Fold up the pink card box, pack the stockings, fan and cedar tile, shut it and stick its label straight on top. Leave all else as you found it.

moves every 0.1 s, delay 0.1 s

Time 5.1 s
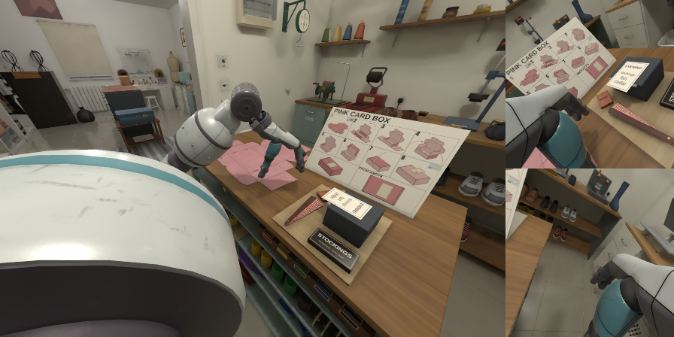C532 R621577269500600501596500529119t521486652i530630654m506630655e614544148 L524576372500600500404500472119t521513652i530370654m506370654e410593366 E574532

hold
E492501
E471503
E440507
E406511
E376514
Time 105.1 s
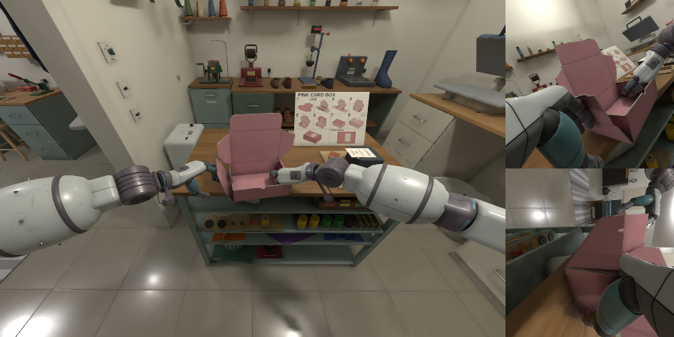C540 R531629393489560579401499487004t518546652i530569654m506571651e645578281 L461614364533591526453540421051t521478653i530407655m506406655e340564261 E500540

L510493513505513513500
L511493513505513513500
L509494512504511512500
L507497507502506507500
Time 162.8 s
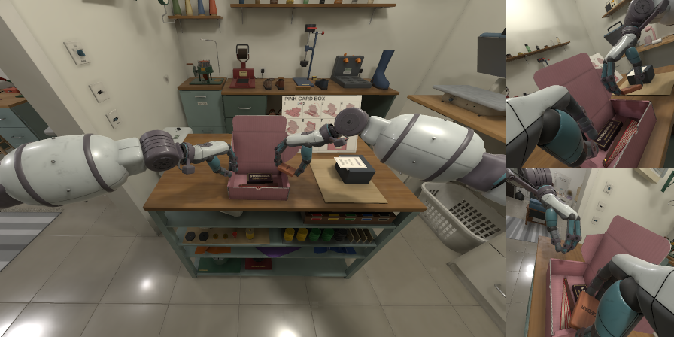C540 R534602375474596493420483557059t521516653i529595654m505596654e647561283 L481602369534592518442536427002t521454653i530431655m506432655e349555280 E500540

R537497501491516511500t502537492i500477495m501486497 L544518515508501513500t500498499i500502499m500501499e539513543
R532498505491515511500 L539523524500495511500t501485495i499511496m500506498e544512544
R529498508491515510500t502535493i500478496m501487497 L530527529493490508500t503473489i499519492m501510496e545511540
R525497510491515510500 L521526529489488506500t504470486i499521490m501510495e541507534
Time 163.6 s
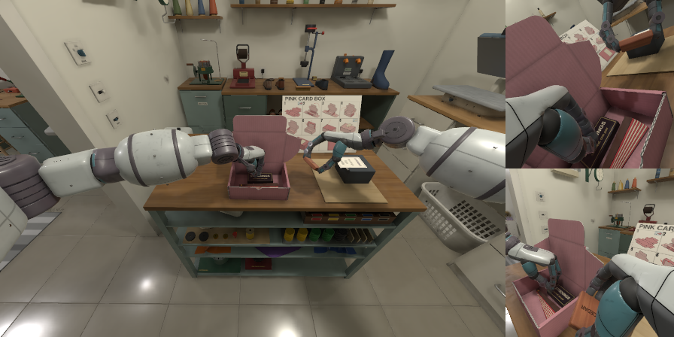C540 R558598379443581488458485590059t521516653i530595655m506596655e659560265 L503619385510599511444515418000t520447652i530436654m506439653e379562308 E500540

R517499517492516510500m500488497 L500515506492500500500t500502500i499500500
R514500524492516510500e499498503 L500510503496500500500m500499501
R507501532493515509500 Li500501500
R496503543494513507500
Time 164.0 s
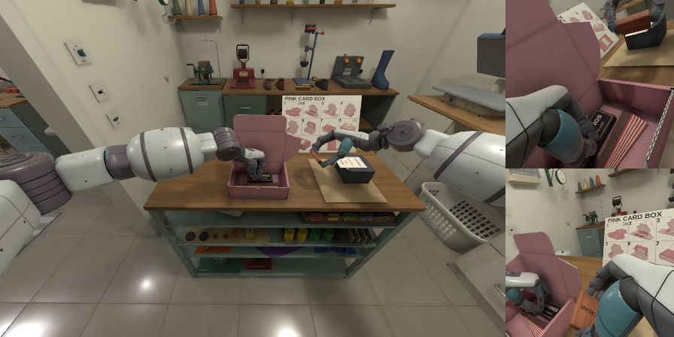C540 R564597387429570492481492598059t521516653i530595655m506596655e660560264 L503625387510600500445505417000t520450652i530435655m506437654e382563311 E500540

R487505550495510505500
R482506555496509504500e473507543
R482506552498509504500e473506540
R488504533499506502500e482502526
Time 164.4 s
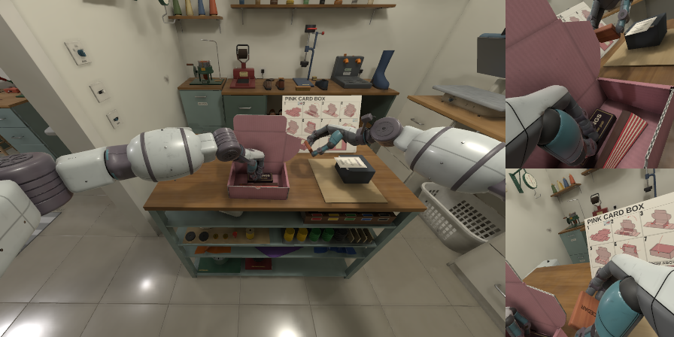C540 R561598406422563497496500600059t521516653i530595655m506596655e652563277 L503625387509600500445505417000t520450652i531435655m506437654e382563311 E500540

R495502513 Li499501499
R500499501 Lt501498500i499502499
hold
hold
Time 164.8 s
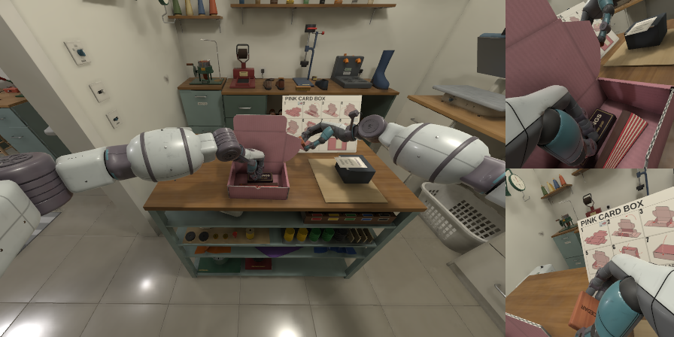C540 R557599415421561501502501600059t521516653i530595655m506596655e647564283 L503625387509600500445506417000t520450652i530435655m506437654e382563311 E500540

hold
R499501501 L500500499
L500499498
hold
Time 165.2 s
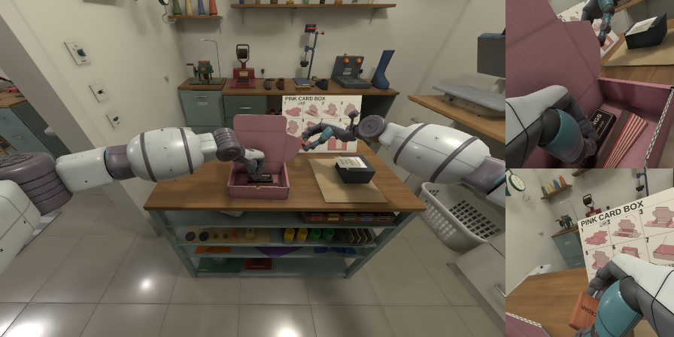C540 R557599415421562501502501600059t521516653i530595655m506596655e647564283 L503625387510600500445506417000t520450652i530435655m506437654e382563310 E500540

hold
hold
R508498479502497498500t502530494i500481496 L499486496508501500500
R517496458503495497500t501527496i500484497m500489498 L498472490515502499500
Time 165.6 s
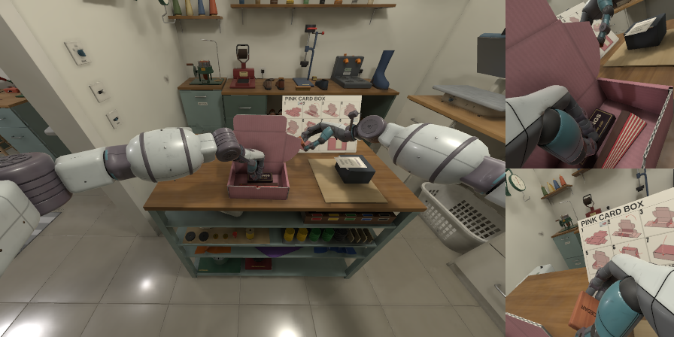C540 R557599414421562501501500600059t521516653i530595655m506596655e647564283 L503625387509600501445506417000t520450652i530435655m506437654e382563310 E500540

R523493444504493496500t501524497i500485498m500490498 L493465480518506497500e471495480
R520491444504492496500t501523497i499487498m500491498 L487468473516510496500
R512495450505489494500t501522497e521490463 L478472471514513496500
R501498459506486492500t501521497i500488498m500492498e514492474 L471475471511514495500
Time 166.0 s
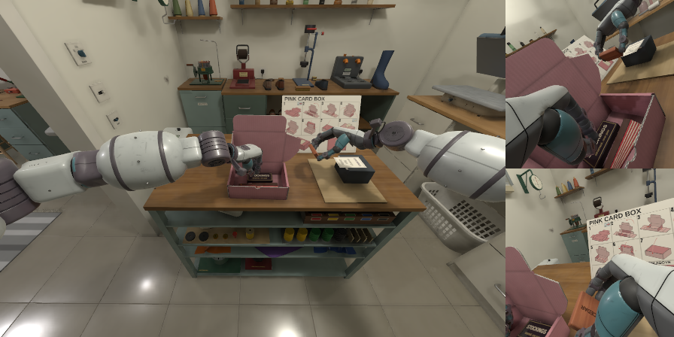C540 R566597391426568497490493599059t521516653i529595655m506596655e659560264 L498610378515595526436529429000t520450652i530435655m506437654e367561300 E500540

R490501469507484490500t501520497e506496489 L461478476507511495500
R483502477508484490500t501520498i500489498e500500500 L451481483502506495500
R479502483508483489500 L445484490498502495500
R478502485508483489500t501519498 L443486494496500495500
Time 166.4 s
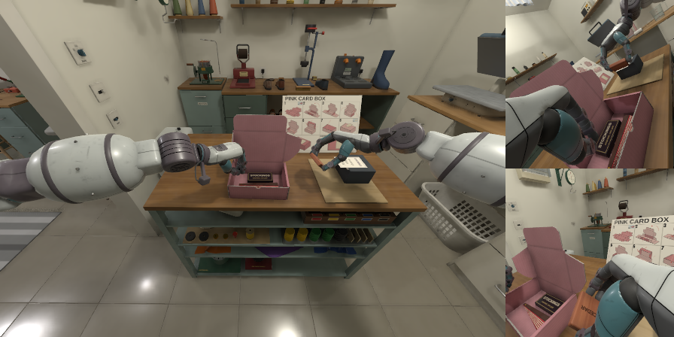C540 R562597381437577492471486595060t521515653i530595654m506596655e661559261 L484602371523592530431538438000t520450652i530435655m506437654e354556286 E500540

R476502487508484490500m501493499 L443489496495498496500e470478457
R476503488508484490500i500490499 L446489497495498496500e475481460
R474503489508484489500 L465493498e485488474
R472503491508484489500 L486498499e494494490
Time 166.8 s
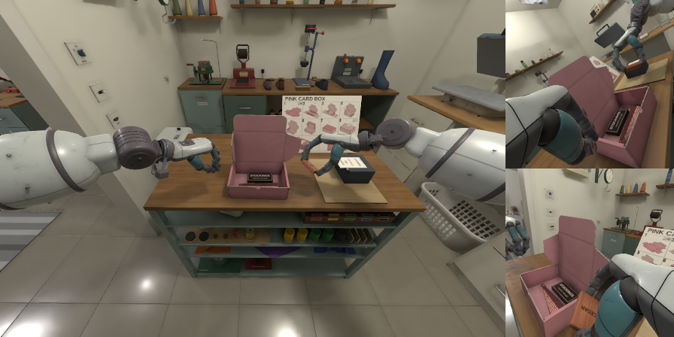C540 R553599375451587489448481583060t521515653i530595655m506596655e659560266 L462598368528592526435538435000t520450652i530435655m506437654e341548269 E500540

R469503495508484490500 Le500499500
R466505499508484490500
R461503504508485489500 L500500501
R457504506508485489500
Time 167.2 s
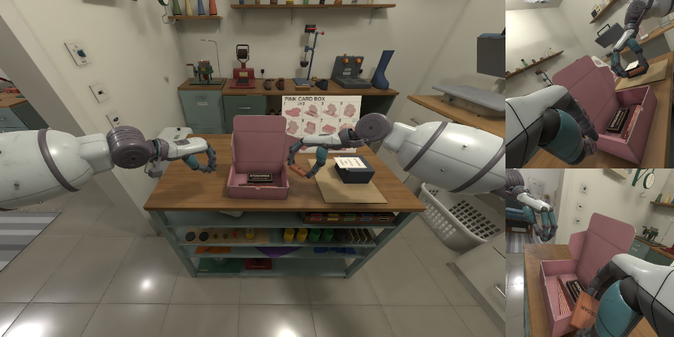C540 R541601374467594491428481567060t521515653i530595655m506596655e653561275 L461598368529593525435538434000t520450652i530435655m506437654e340547266 E500540

R454503509508485489500e471501540
R454504510509484489500e468498541
R454505511509484490500e466496540
R455507512509485490500e463499538
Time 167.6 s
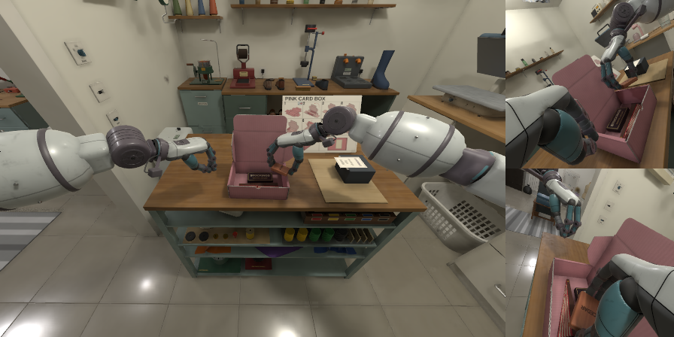C540 R523603377484599497413487547060t521515653i530595655m506596655e641561291 L461597368528593525435538434000t520450652i530435655m506437654e340547266 E500540

R459516518508486490500e460503536
R464526523507488491500e460508532 Lt501497500i499503499
R475535524505492494500e467512523
R485538519503495497500e478514513
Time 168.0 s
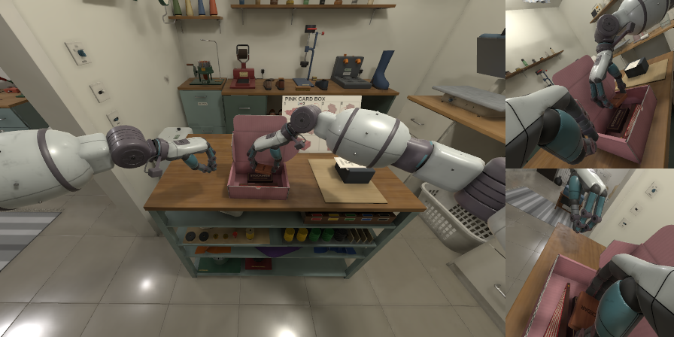C540 R508611385496600506404495529060t521515653i530595655m506596655e625562306 L461597368528593525435538434000t520449653i530435655m506437654e340547266 E500540

R495535511502498499500 Lt501498499i500502499
R499529503 Lt501499499
R501519500 Lt501498499
R500514499t501514499i500492499m500494499
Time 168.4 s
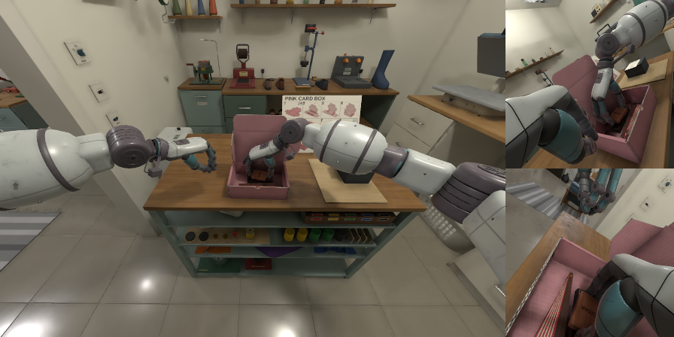C540 R505624389498600507403496526060t521515653i530595655m506596655e618568309 L461597368528593525435538434000t520449652i530435655m506436654e340547266 E500540

R500508500t500505500i500497500m500498500
Rt500499500i500501500m500501500
hold
Ri500501500m500501500
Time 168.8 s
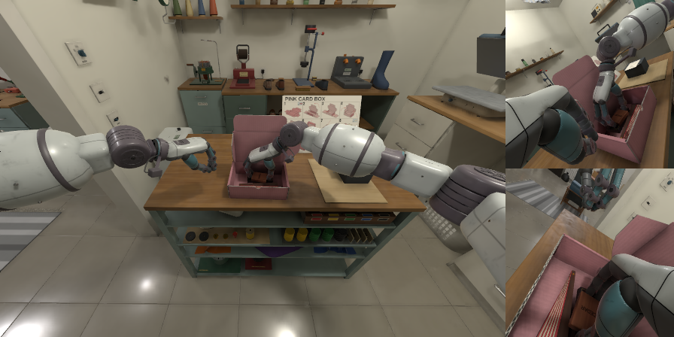C540 R505626390499600508404497526063t520514653i530596655m506597655e618569309 L461597368529593525435538434000t520449652i530435655m506436654e340547266 E500540

Rt501499500i500501500m500501500
Rt500497500i500503500m500503500
Rt501493500i500509499m500508499
Rt501489500i500511499m500510499
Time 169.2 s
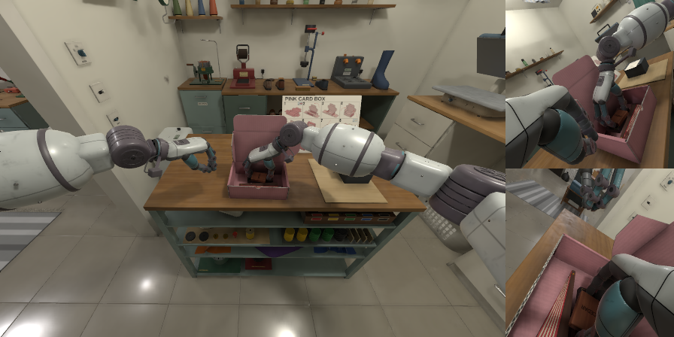C540 R505626389499600508404497526066t520513653i530599655m506600655e618569309 L461597368529593525435538434000t520449652i530435655m506436654e340547266 E500540

Rt502485500i500511500m500510500
Rt502485500
Rt501489499
hold
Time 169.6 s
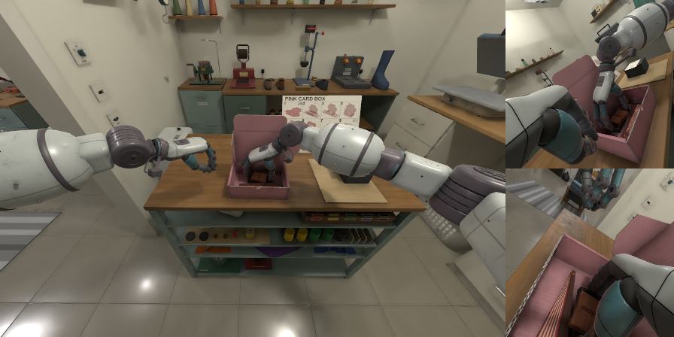C540 R505626389499600508404497526091t522500653i530611655m506611655e618569309 L461597368529593525435538434000t520449652i530435655m506436654e340547266 E500540

hold
Rt500504501
Rt500506501i500498500m499499500
R501502500t500513501i499494500m499497499
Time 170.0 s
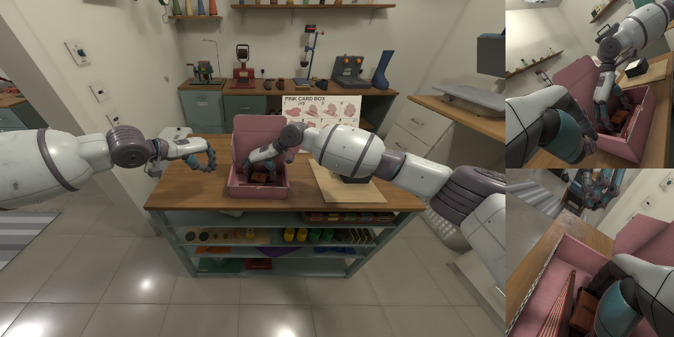C540 R505626389498600508404496526093t522498653i530611655m506612655e618570309 L461597368529593525435538434000t520449652i530435655m506436654e340547266 E500540

R501500500t500519501i499490500m500494499 Lt501498499
R500490500t500521501i500488500m500493500
R500478499t501513500i500492500m500496500 L503501501
R504465492499501501500t500494499i500506500m500502500e511483497 L522505502501500502500
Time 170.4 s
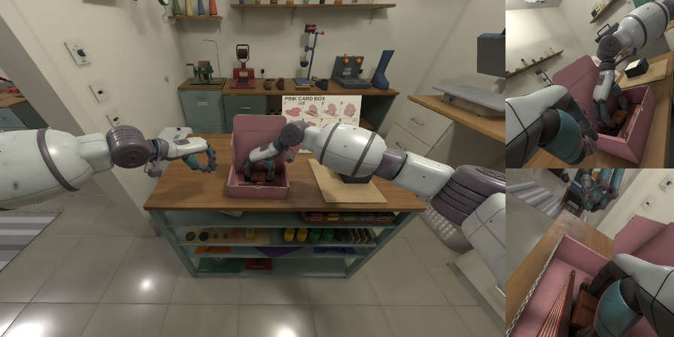C540 R505624389498600508404496526065t522517654i530600655m506605654e619569309 L461597368529593525435538434000t520449652i530435655m506436654e340547266 E500540

R510459483498503503500t500496499i500499500m500499500e519481491 L544509503503501503500
R521461477496507505500t500502500i500495500m500494501e530484481 L558512504505502504500
R531466476494510507500t500509500i500490500m500490500e536489473 L560513505504502504500
R539477480492513509500t500505500i500495500m500489500e539495467 L558516508502500504500
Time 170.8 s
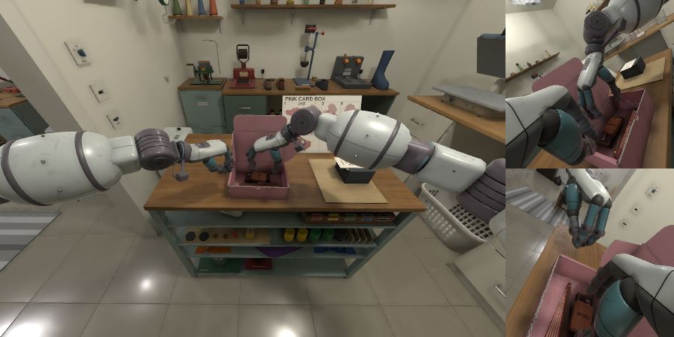C540 R511608382494600505406493533064t522515653i530598655m506601655e626563305 L478601370525593528432538437000t520449652i530435655m506436654e347551277 E500540

R543485486491514510500t500504500i500495500m500495500e539497463 L553518514500497505500
R545494490491515511500t500503500m500496500 L543524522495492505500i501502500
R546495492491516511500t500503500 L534526528491488505500e546512542
R546496493491516511500t499500500m500499500 L524527530488486505500e544507537
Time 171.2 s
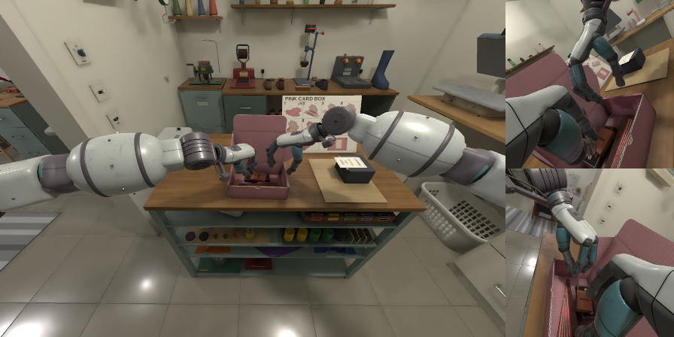C540 R527602376480598496416485552051t522521653i530592655m506593654e641561291 L497609377517595525434530431000t520449652i531435655m506436654e363559296 E500540

R545495494491515511500t500505499i500496499m500498499 L517526527487488505500e539503531
R540496496491515511500t500501500i501500500m500499500 L509524520487492503500t501498500i499502499e528501521
R535497500491515510500t500502500i500499500 L504521513488496502500
R530496504491515510500i500502500m500501500 L500517509490499501500
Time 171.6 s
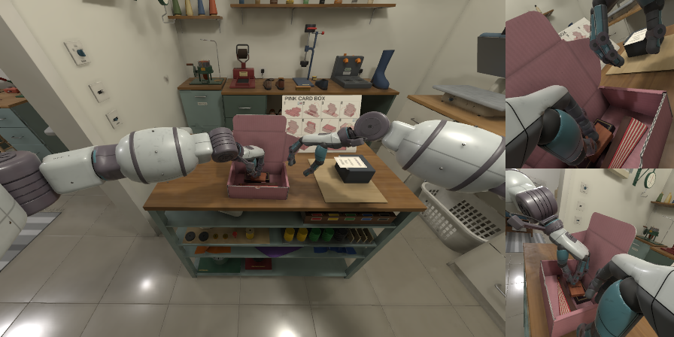C540 R544600374464593490432481571047t522523653i530590654m506591654e653561275 L503620386510599509444513418000t520450652i530436655m506436654e378560308 E500540

R528497507491515510500m500501500 L499516505493500500500
R525498509492516511500 L499513502496500500500t501493498i500506498m500502499
R524499512492516511500 Lt503479492i499514494m500506497
R521500514491515510500 Lt505468485i498522489m501510495
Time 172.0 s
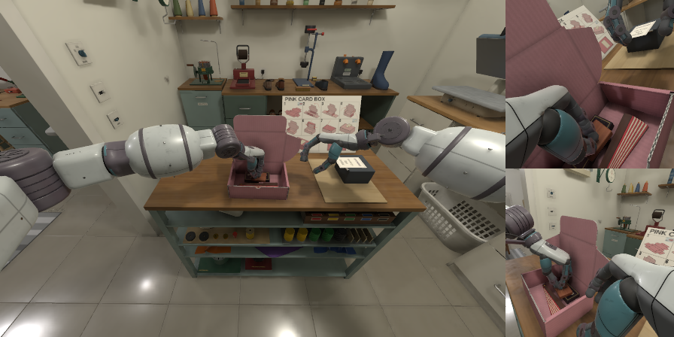C540 R556598378446583489455482588048t522524653i530592654m506592654e659561266 L503622388509600500444506418000t520448652i531437654m506438653e382560312 E500540

R520500516491515510500e505496491 Lt506467484i498522489m501509495
R519499517492516510500
R518499519492516510500
R513501525492515510500 Lt506469485
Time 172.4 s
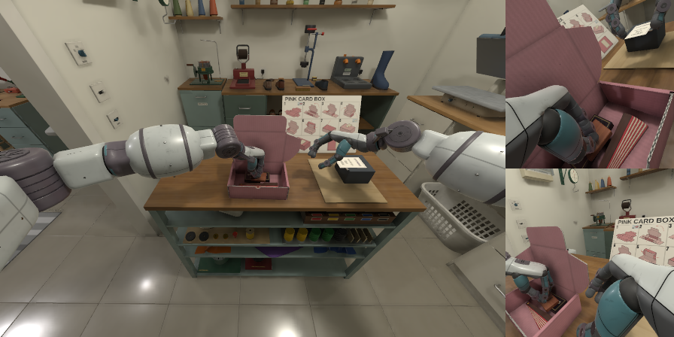C540 R562597383434575492475488596048t521524653i530592654m506592654e660560263 L503623388510600500444506418000t520446651i530437654m506440652e382560312 E500540

R507502534492515510500
R497504545494513508500
R489506553496511506500e480506535
R483508557497509504500e474505543
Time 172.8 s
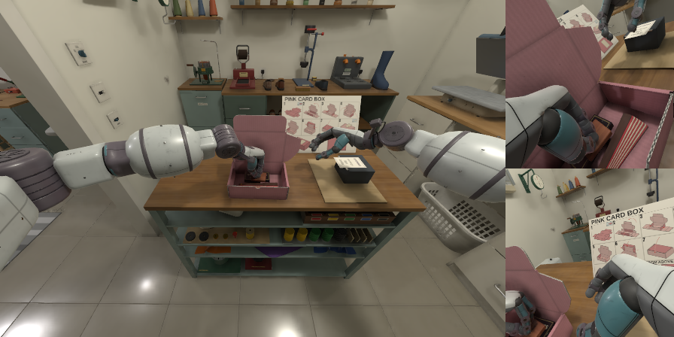C540 R562597401423564499496497600048t521524653i530592654m506592654e655563272 L503623388509600500444506418000t520446651i530437654m506440652e382560312 E500540

R483507553497508503500
R488505535498506502500
hold
hold
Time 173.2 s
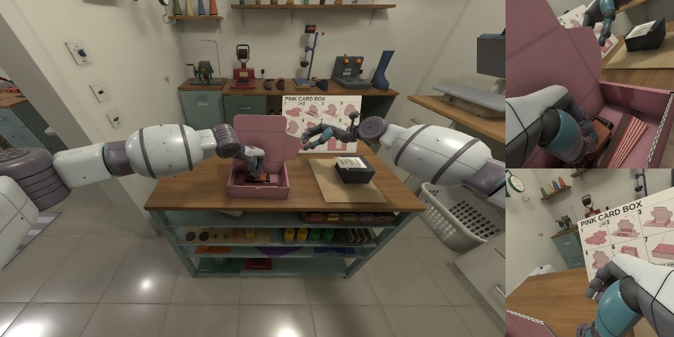C540 R558599415421561502503501600048t522524653i530592654m506592654e648564283 L503622388510600500444505418000t520446651i530437654m506440652e382560311 E500540

R501501501
hold
hold
R500502503
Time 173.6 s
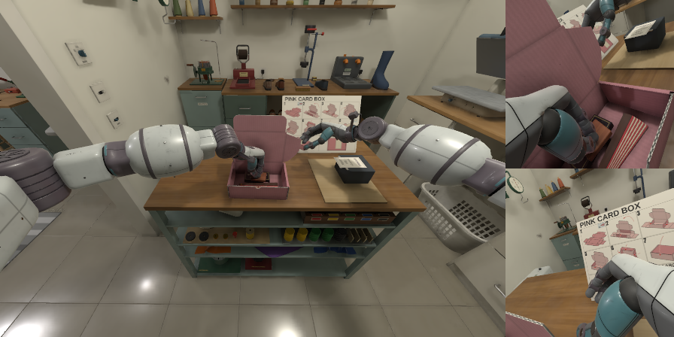C540 R558599415421561503504500600048t522524653i530592654m506592654e648564283 L503622388510600500444506418000t520446651i530437654m506440652e382560312 E500540

R500503503
R500503503
hold
hold
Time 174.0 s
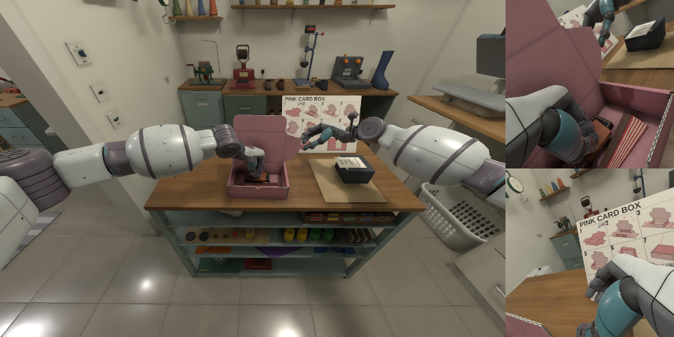C540 R558599415421561503504500600048t522524653i530592654m506592654e647564283 L503622388510600500444506418000t520446651i530437654m506440652e382560312 E500540

hold
R488509503498498500500 L499511501501500500500t506471487i498521490m501507497
R476516504496496500500 L499511501502500500500t505474489i499518491m501506497
R468519502497495500500 L499512501502500500500t505477490i498517492m501505497
R472516497e493503508 L498512501502500500500t505478491i500517493m500505498
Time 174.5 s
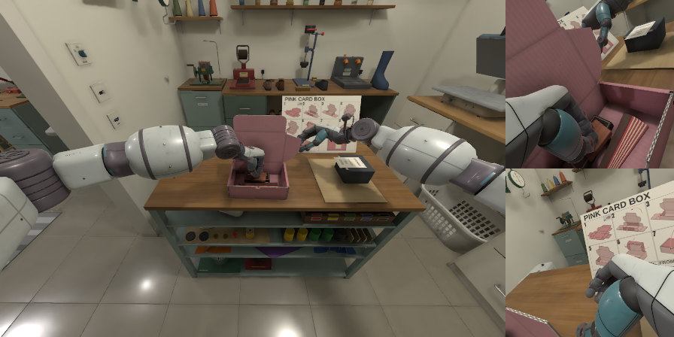C540 R551603415421561498500503600048t522524653i530592654m506592654e645566286 L503622388510599502444507418000t519446652i526435654m506439653e382561312 E500540

R483510486502502499500 Lt505479492i504517493m500505498
R495504478503506499500 L498512501t505480492i502516493
R500500476502509500500t500499500 Lt504483493i499514494m501503498
R498501478500511500500
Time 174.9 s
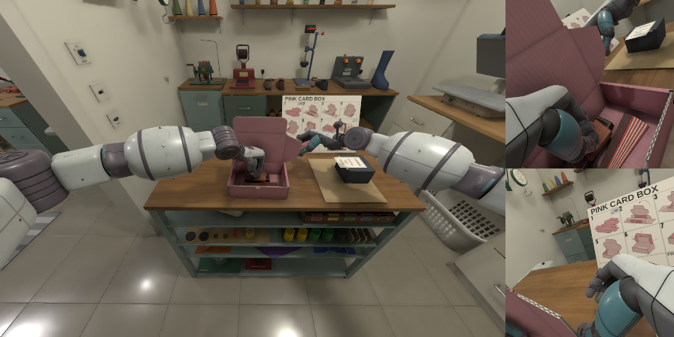C540 R546605409422562503504500600046t521525653i530592654m506592654e646565285 L503622388510599503444508418000t520446652i531436654m506439653e381561311 E500540

R494499479500512500500 Lm501504498
R489497480500512500500t502497501
R486494482500511500500t502497501i500499500m500499500e504516488
R483490489e499512497
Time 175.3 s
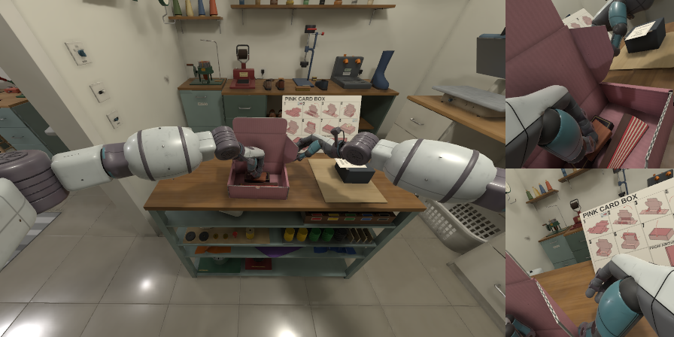C540 R543604400423562516520500598045t520527653i530592654m506592654e652561277 L503622388510599504444509418000t520446652i529436655m507439653e381561311 E500540

R480487495500500500500t502499500
R478486502500492500500t502503500i500496500m500496500
R478489505499486500500
R480491508499483500500i500496500m500496500
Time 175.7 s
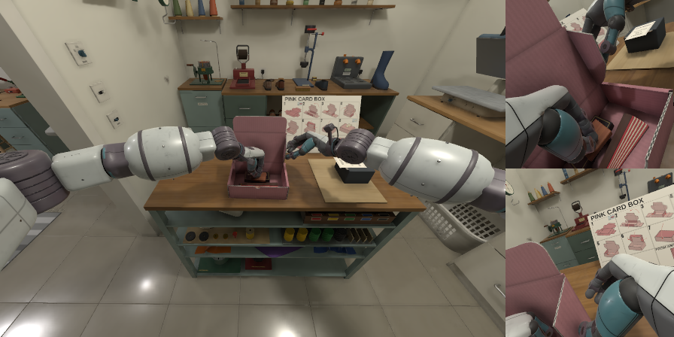C540 R534598398422562511514499599039t520529653i530588654m506589654e650562280 L503622388510599504444509418000t520446652i529436655m507439653e381561311 E500540

R482492508499484501500t502501500i500499500m500499500
R485494508499486501500t502508498i500495499m500498499
R487495508500488501500t502512498i500493499m500497499
R490496509500492500500t502509498i500495499e490501512
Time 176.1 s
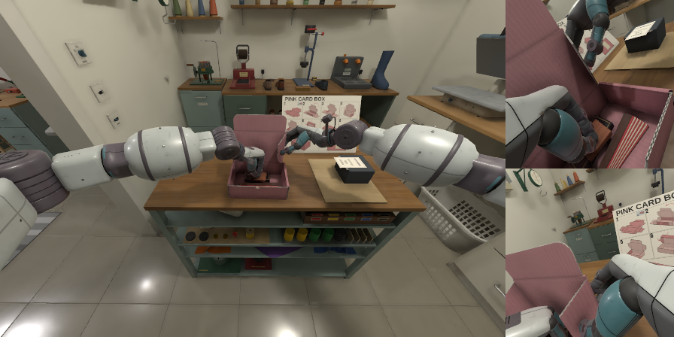C540 R529595399422562496495500600032t520533652i530584654m506586654e647559286 L503622388510599504444509418000t520446652i529436655m507439653e381561311 E500540

R493496509500496500500t502503500i500498500m500499500
R497497507500498500500t502502500i500499500m500499500
Ri500499500
R500502502t502503500m500498500
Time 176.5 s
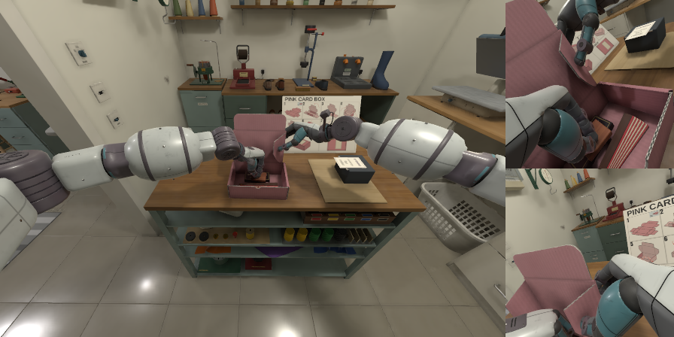C540 R526594401422562492489500599026t520536652i530582654m506584653e643560290 L503623388510599504444509418000t520446652i529436655m507439653e382561311 E500540

Ri500498500
Rt501503500
Rt501504500i500497500m500499501
Rt501506499i500497499m500498500
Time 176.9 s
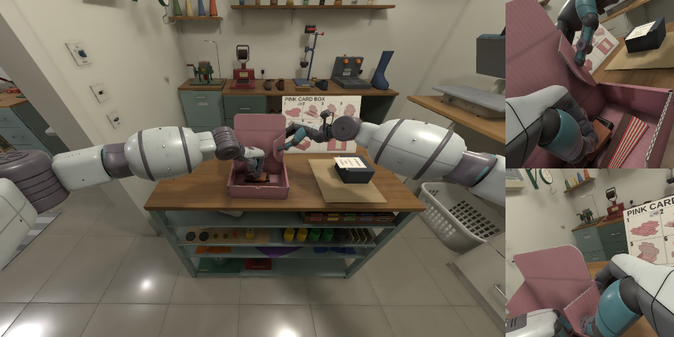C540 R526594401422562492489500599024t521537652i530581654m506583653e643560290 L503623388510599504444509418000t520446652i529436655m507439653e381561311 E500540

Ri500496499
Rt501506499m500498500
hold
Rm500498500
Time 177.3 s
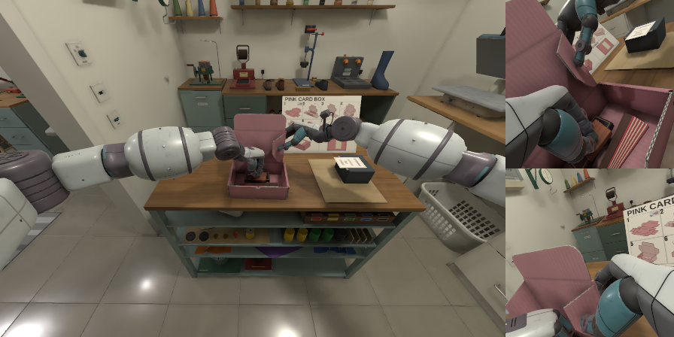C540 R526594401422562492489500599020t521539652i530579653m506580654e643560290 L503623388510599504444509418000t520446652i529436655m507439653e381561311 E500540

Rt501505499i500496500
hold
Rt501505499i500495499m500499500
Rt501506499m500498500
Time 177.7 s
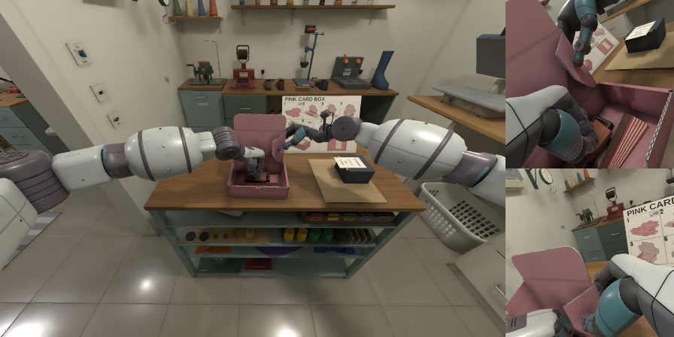C540 R526594401422562492489500599018t521540652i530578654m506579654e643560290 L503623388510599504444509418000t520446652i529436655m507439653e381561311 E500540

hold
Ri500496499
Rt500505499m500499500
hold
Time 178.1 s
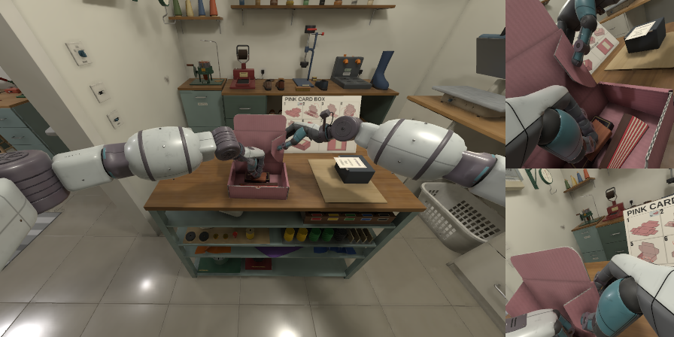C540 R526594401422562492489500599015t521542652i530577654m506577654e643560290 L503623388510599504444509418000t520446652i529436655m507439653e381561311 E500540

Rt500505499i500495500m500499500
Rm500499500
Rt500506499i500495499m500499500
Rm500498500
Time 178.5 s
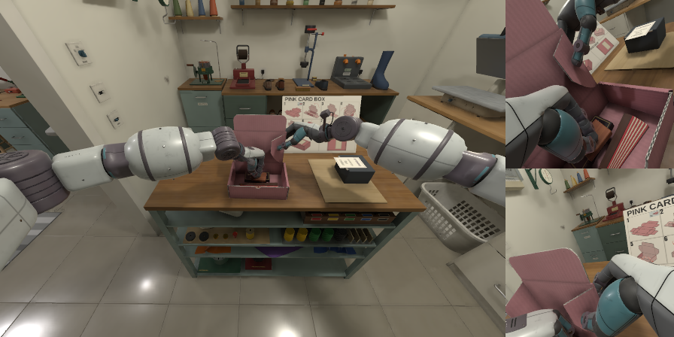C540 R526594401422562492489500599012t521543652i530575654m506576654e643560290 L503623388510599504444509418000t520446652i529436655m507439653e381561311 E500540

Rt500507499i500495499
Rt500506498m500498500
Rt500506498i500495499m500498500
Rt500506498i500495499
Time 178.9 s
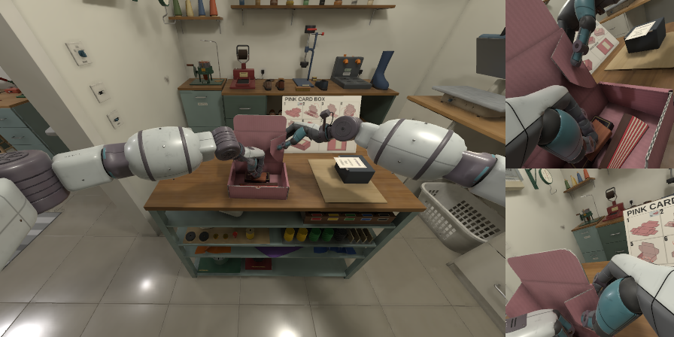C540 R526594401422562492489500599008t521545652i530574654m506573654e643560290 L503623388510599504444509418000t520446652i529436655m507439653e381561311 E500540

hold
Rm500499500
Ri499495499
Rt499506499
